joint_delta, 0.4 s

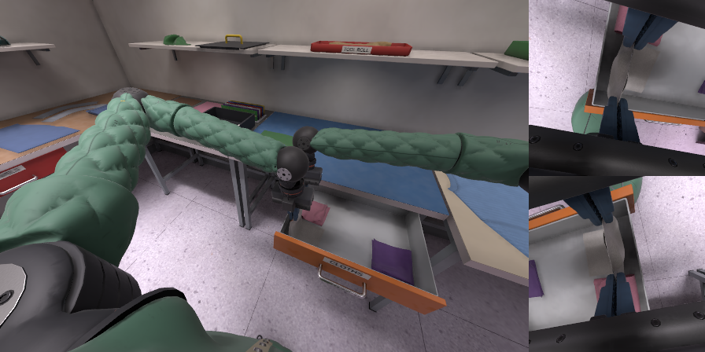R joints 92 19 -97 110 104 -90 -88, 580 88 782, -26 -13 -96, 2 99 -14, 3. L joints 95 47 -101 141 82 -75 94, 491 92 789, 5 -13 -99, -1 -99 13, 3. Torso joints 489. Base. Camera 139 38 1257, 69 31 -66, 41 -91 0

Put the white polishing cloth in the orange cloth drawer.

R461538506515477553464501 L492446466477489464526503 T504 B500500500
